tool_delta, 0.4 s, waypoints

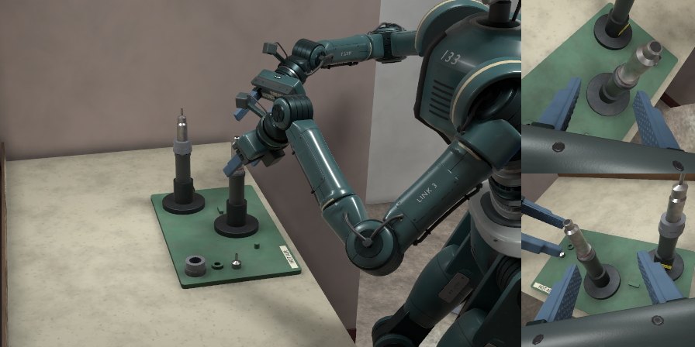R -7 673 1739, -60 50 -62, -72 1 70, 62. L -25 716 1592, -45 74 50, 71 -4 70, 58. Base. Camera 895, 1 42 91, 100 -2 0

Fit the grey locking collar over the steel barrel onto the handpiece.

R413455598506531497500 L434396514514452470500
